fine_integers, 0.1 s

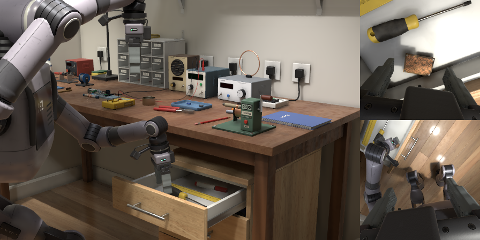R 400 54 500, 0 0 -100, 0 -100 0, 94. L 480 215 75, 11 2 -99, 21 -98 0, 92. Camera 445 -1289 668, 6 97 -24, 100 -6 0
39970,5371,49991,-31416,-18,-10,9400,47974,21541,7477,-31105,-3332,-1707,9168

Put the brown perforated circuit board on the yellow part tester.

39974,5357,49985,-31413,-11,-3,9400,48515,21527,4360,-31100,-3270,-1427,9168
